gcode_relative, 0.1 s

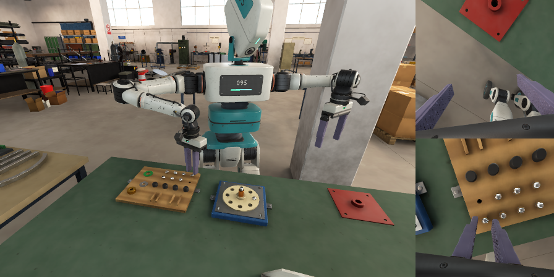R 331 -245 37, 0 0 -100, -69 -73 0, 28. L 360 340 167, 0 0 -100, 43 -91 0, 128. Base. Camera 1061 -263 539, -90 10 -43, 11 99 1

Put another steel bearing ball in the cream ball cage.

T1 G91 G1 X0.0 Y-0.1 Z-6.8
